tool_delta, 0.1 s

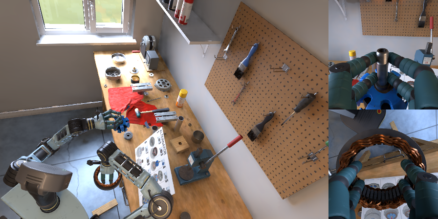R -93 1001 450, 0 100 0, -7 -1 100, 60, tips 17 -41 138, 19 35 138, -19 34 139, -19 -40 138. L -81 875 714, 91 0 42, 42 0 -91, 8, tips 18 11 130, 19 -13 131, -19 -14 131, -19 12 130. Base. Camera 1281, 14 72 68, 98 -19 0

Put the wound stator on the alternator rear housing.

R501499496500500500552t514447473i500569464m500569464r500437464 L505501498500501500492t500478488i500535477m500536477r500467478 B494504500
